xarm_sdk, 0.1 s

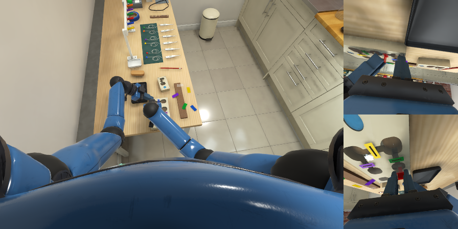R 511 103 51, 54 7 -84, -11 99 1, 19. L 569 124 48, 1 -70 -72, 100 2 0, 0. Camera 91 -1 821, 43 -1 -90, -1 -100 0
right.set_servo_cartesian([510.6, 103.1, 50.6, 179.2, 33.0, -174.4])
right.set_gripper_position(172)
left.set_servo_cartesian([569.1, 123.7, 48.3, 179.9, 44.1, 91.1])
left.set_gripper_position(0)

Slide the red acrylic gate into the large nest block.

right.set_servo_cartesian([510.8, 103.2, 50.3, 179.2, 33.0, -174.4])
right.set_gripper_position(308)
left.set_servo_cartesian([569.0, 123.6, 46.9, 180.2, 44.0, 91.1])
